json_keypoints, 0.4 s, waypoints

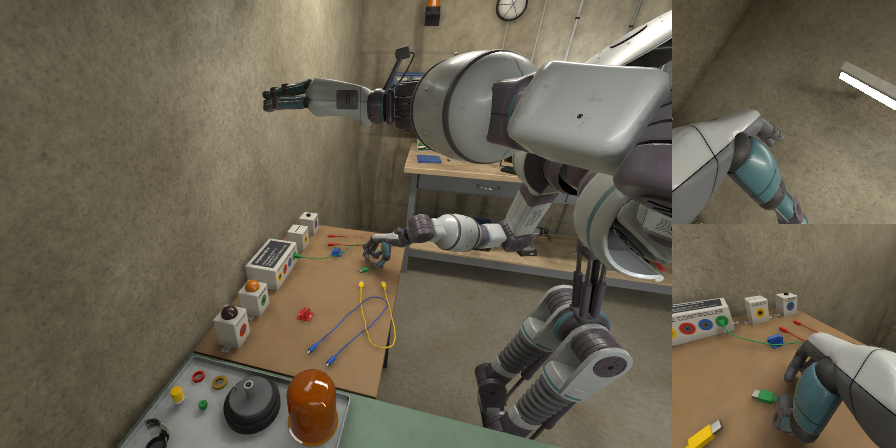R 539 -294 20, 42 30 -85, 57 -82 -1, 11, tips 24 36 134, 26 81 135, 9 55 93. L 706 59 682, 69 -69 -25, -73 -66 -20, 119, tips 21 14 152, 30 -130 154, 6 -130 154. Base. Camera 543 801 803, 10 -87 -49, -99 -11 -1
{"right": {"points": [487.9, -330.1, 122.1, 529.8, -280.8, 19.8, 547.9, -306.6, 19.6], "thumb": [24.1, 35.8, 133.5], "index": [26.1, 80.7, 135.2], "middle": [8.8, 54.6, 92.5]}, "left": {"points": [624.1, 141.1, 711.2, 655.8, 13.3, 667.9, 756.9, 104.6, 695.6], "thumb": [21.5, 13.5, 151.9], "index": [29.9, -129.6, 153.6], "middle": [5.8, -130.1, 154.5]}, "base": [0.0, 0.0, 0.000]}

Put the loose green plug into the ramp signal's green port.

{"right": {"points": [498.8, -303.1, 105.8, 543.6, -256.3, 3.6, 560.2, -283.2, 3.5], "thumb": [24.0, 35.7, 133.5], "index": [26.1, 80.6, 135.4], "middle": [8.8, 54.6, 92.6]}, "left": {"points": [623.6, 141.1, 711.5, 655.3, 13.2, 668.2, 756.5, 104.4, 696.0]}}
